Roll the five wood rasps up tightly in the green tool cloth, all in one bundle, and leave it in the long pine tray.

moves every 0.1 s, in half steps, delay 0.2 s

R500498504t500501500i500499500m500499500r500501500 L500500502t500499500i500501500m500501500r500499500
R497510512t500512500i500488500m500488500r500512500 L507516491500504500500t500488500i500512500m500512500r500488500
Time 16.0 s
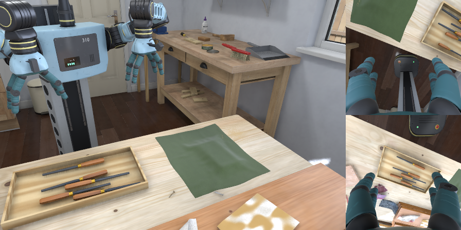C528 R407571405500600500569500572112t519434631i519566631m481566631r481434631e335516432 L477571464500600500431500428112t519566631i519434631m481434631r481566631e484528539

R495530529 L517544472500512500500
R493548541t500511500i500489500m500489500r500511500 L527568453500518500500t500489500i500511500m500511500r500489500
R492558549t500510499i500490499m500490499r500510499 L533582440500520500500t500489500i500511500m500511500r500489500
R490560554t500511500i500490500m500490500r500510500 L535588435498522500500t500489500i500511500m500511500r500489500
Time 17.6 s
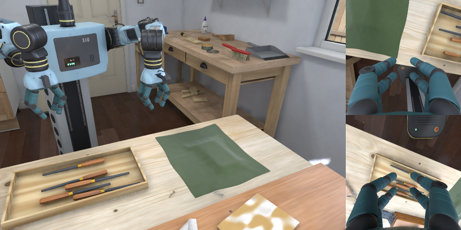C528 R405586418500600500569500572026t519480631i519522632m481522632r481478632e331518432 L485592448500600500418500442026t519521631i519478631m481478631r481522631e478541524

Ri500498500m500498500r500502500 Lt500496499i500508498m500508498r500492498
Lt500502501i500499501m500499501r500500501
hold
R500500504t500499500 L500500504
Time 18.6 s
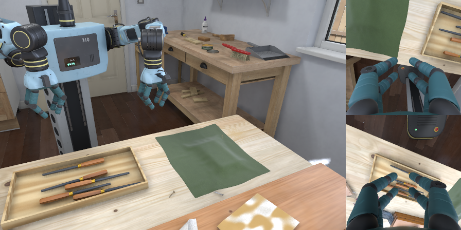C528 R405585418500600500570500572023t519481631i519519631m481519631r481481631e331518432 L485592448500600500418500442022t519519631i519481631m481481631r481519631e479540524

B544519477
B550521474
B553523472
L498496504 B555524472
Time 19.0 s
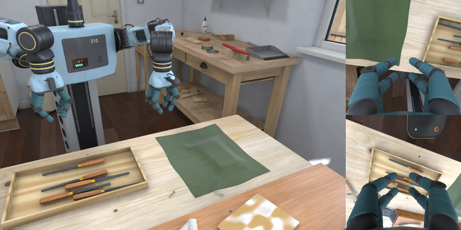C528 R414586411500600500573500568023t519481631i519519631m481519631r481481631e340518429 L495592437500600500416500446022t519519631i519481631m481481631r481519631e492541513

B554524472
B552522473
B547520476
B540517479
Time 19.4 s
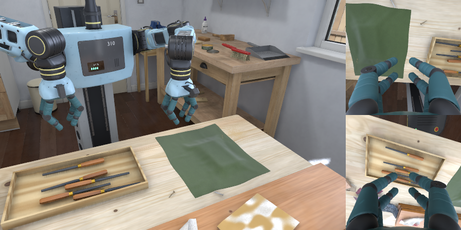C528 R426586400500600500578500562023t519481631i519519631m481519631r481481631e354518423 L509592418500600500411500454022t519519631i519481631m481481631r481519631e512540495

B531513484
B521509489
B510505494
hold
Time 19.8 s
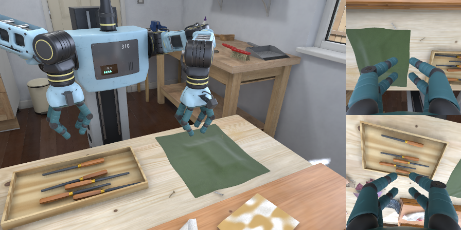C528 R435586390500600500582500557023t519481631i519519631m481519631r481481631e363518418 L519592403499600500409500459022t519519631i519481631m481481631r481519631e526540480

hold
hold
R502500500
hold
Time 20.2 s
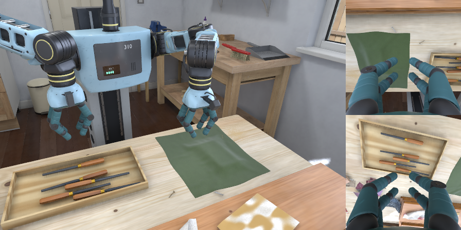C528 R435585389500600500583500556023t519481631i519519631m481519631r481481631e365518417 L520591402500600500408500460022t519519631i519481631m481481631r481519631e529540478

hold
hold
hold
R498498502
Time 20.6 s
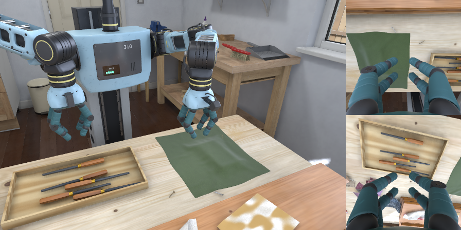C528 R435586388500600500583500556023t519481631i519519631m481519631r481481631e365518417 L520592401500600500408500460022t519519631i519481631m481481631r481519631e528540478

R490498497
R475498493502502498500
R456498489503502494500e461516513
R440500487507500489500e446526519
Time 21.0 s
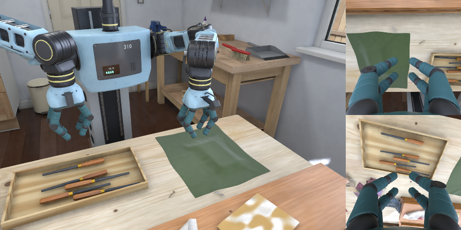C528 R435585388500600500583500556023t519481631i519519631m481519631r481481631e365518417 L520592401500600500408500460022t519519631i519481631m481481631r481519631e528540478

R428506490510498487500e432538522
R423516497514496482500e424556523
R427528509519490478500e420574524
R440542523523482471500e420596524
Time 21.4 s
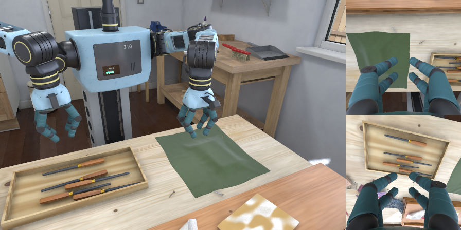C528 R427586386505600503583494556023t519481631i519519631m481519631r481481631e356522420 L520592401500600500408500460022t519519631i519481631m481481631r481519631e528540478

R465554542528470462500e433616516
R497564563529454456500e450636506
R540566578526438449500e476648489
R582558581517424442500e509654471
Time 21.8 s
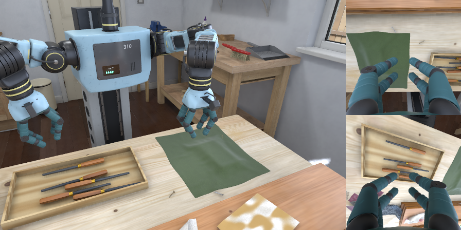C528 R417591388520597515576475560023t519481631i519519631m481519631r481481631e343536424 L520592401500600500408500460022t519519631i519481631m481481631r481519631e528540478

R620544578502412435500e539652457
R655526580490402431500e579644438
R680508589477390428500e614620424
R690492606468382431500e639584417
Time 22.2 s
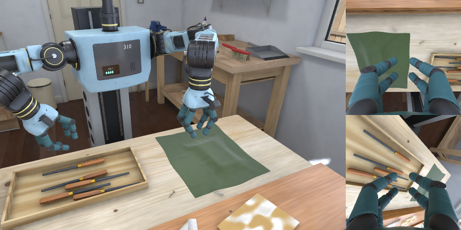C528 R426601400538585536539450577023t519481631i519519631m481519631r481481631e341559422 L520592401500600500408500460022t519519631i519481631m481481631r481519631e528540478

R688480625458376435500e661546416
R672474641451372441500e674506421
R649476647444370450500e681474432
R620484647437372459500e679440446
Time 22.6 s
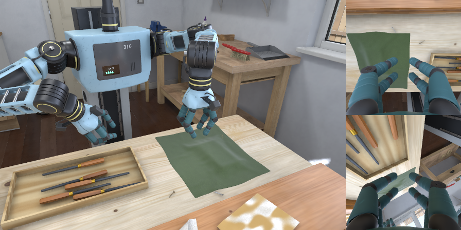C528 R455601415540576551468460586023t519481631i519519631m481519631r481481631e361575409 L520592401500600500408500460022t519519631i519481631m481481631r481519631e528540478

R591498634434376468500e667416464
R564512615433384476500e651400482
R543524590432392486500e637392498
R526530563435404494500e618390512
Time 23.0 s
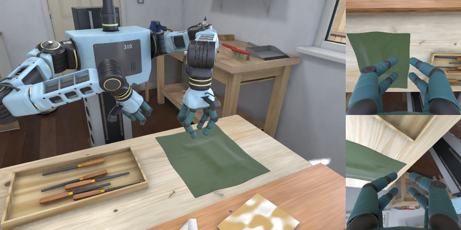C528 R476599437523584548412497548023t519481631i519519631m481519631r481481631e389569400 L520592401500600500408500460022t519519631i519481631m481481631r481519631e528540478

R513532539439414499500e599394522
R504532520446428502500e582410528
R500528504454442503500e562424529
R498522498462456505500e547440527
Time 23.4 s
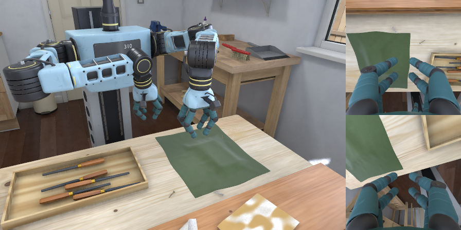C528 R481603449507597525401509492023t519481631i519519631m481519631r481481631e409553400 L520592401500600500408500460022t519519631i519481631m481481631r481519631e528540478

R497514494472470503500e533454522
R498508496
R498502498492492501500
hold
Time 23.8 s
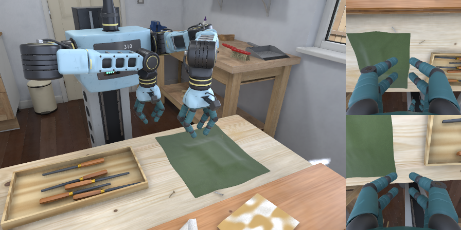C528 R481608448501600503407502464023t519481631i519519631m481519631r481481631e418542404 L520592401500600500408500460022t519519631i519481631m481481631r481519631e528540478

hold
hold
R517514504 L498530502
R533528508 L498560502
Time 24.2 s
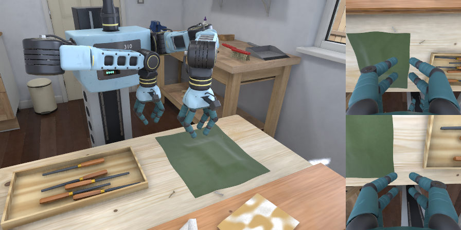C528 R481608448500600500408500460023t519481631i519519631m481519631r481481631e419540405 L520592401500600500408500460022t519519631i519481631m481481631r481519631e528540478

R546542511 L498586500
R552546512 L500596500
R554546514 L498596500
R552546514 L496598500
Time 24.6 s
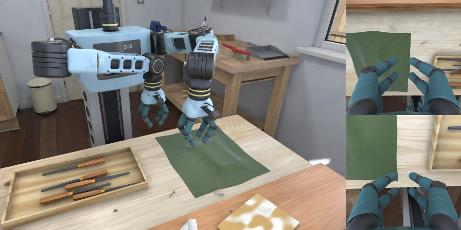C528 R486612449500600500408500460023t519481631i519519631m481519631r481481631e423542406 L520601401500600500408500460022t519519631i519481631m481481631r481519631e529543477

R554546514 L496598500
R550544512 L498592500
R537532508 L498568502
R521518506 L498538502
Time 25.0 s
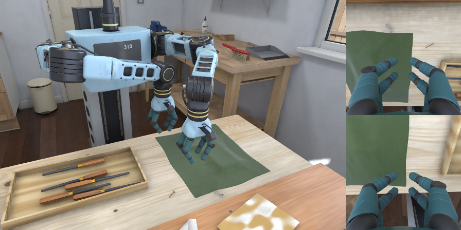C528 R494620451499600500408500460023t519481631i519519631m481519631r481481631e431547410 L520616401500600500408500460022t519519631i519481631m481481631r481519631e529551476

hold
hold
hold
hold
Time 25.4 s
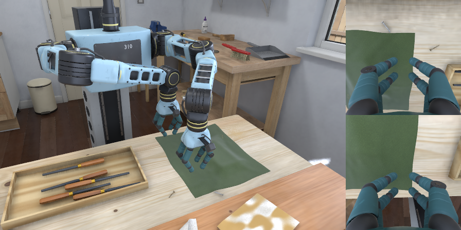C528 R498623451500600500408500460023t519481631i519519631m481519631r481481631e435549413 L520623401500600500408500460022t519519631i519481631m481481631r481519631e529555476

hold
hold
R498500500
R496500500 L496498500
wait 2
L498498502
hold
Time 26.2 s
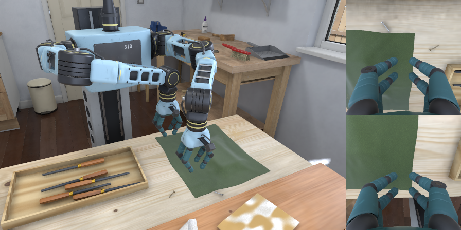C528 R498623451500600500408500460023t519481631i519519631m481519631r481481631e435549412 L519623401500600500408500460022t519519631i519481631m481481631r481519631e529555476

hold
R500516500t500498500i500502500m500502500r500498500 L498516502t500503500i500498500m500498500r500502500
R500536500 L498536502
R500552502i500502500m500502500r500498500 L498552502t500502500
R500556502 L498556500
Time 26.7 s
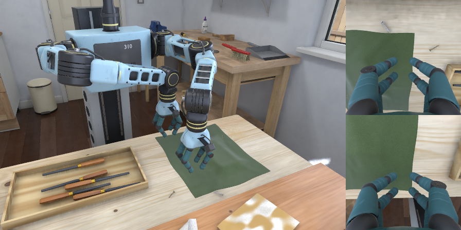C528 R498624451500600500408500461024t519480631i519520631m481520631r481480631e435549412 L519624401500600500408500460024t519520631i519480631m481480631r481520631e529555476

R498548502 L498548500
R498538502 L498538502
R498530502 L496530502
R498524502 L498524502
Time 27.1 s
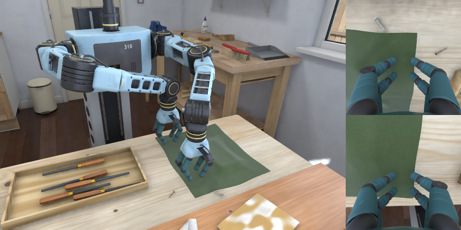C528 R498633451500600500408500461027t519479631i519521631m481521631r481479631e436554413 L519632401499600500408500460027t519522631i519479631m481479631r481521631e527560475

R498516500 L498516502
hold
hold
hold
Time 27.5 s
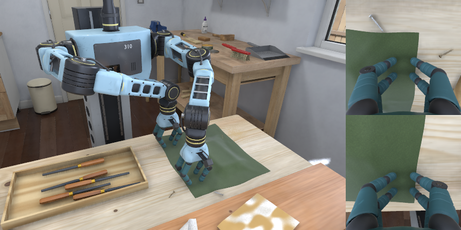C528 R498636451500600500408500460027t519479631i519521631m481521631r481479631e436556413 L519636401500600500408500460027t519522631i519479631m481479631r481521631e526562475

hold
R500502502 L498502502
R500506502 L498504502
L498504502
hold
